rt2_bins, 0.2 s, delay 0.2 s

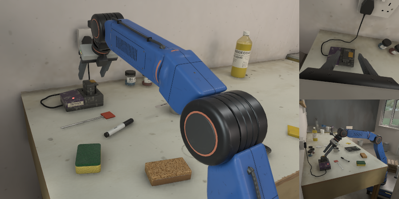R 977 -693 130, 46 -46 -76, -70 -71 0, 76. Camera 516 187 466, 22 -89 -41, -96 -27 6

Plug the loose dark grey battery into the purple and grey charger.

0 127 129 130 128 128 128 104
